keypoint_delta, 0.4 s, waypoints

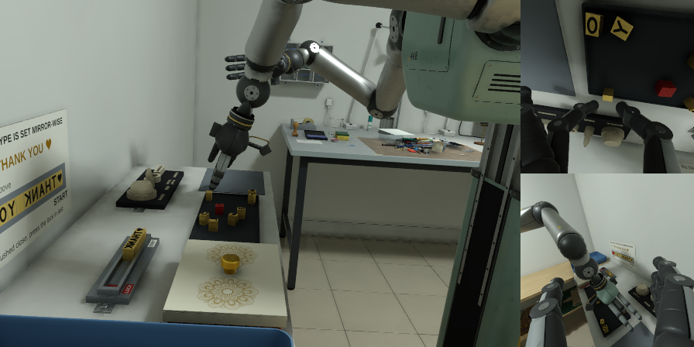R -11 28 1112, -44 7 -89, -88 12 45, 126, tips 0 -75 145, 23 74 147, 0 74 147, -23 74 147. L -89 295 960, -34 94 9, 2 10 -99, 25, tips 0 22 145, 23 -102 129, 0 -20 147, -23 -100 131. Base. Camera 1152, 2 27 96, 100 -7 0

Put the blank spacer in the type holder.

R500500499500500501500499501 L501504500499499505500500496t500500500i500500500m500500500r500498498 B500500500
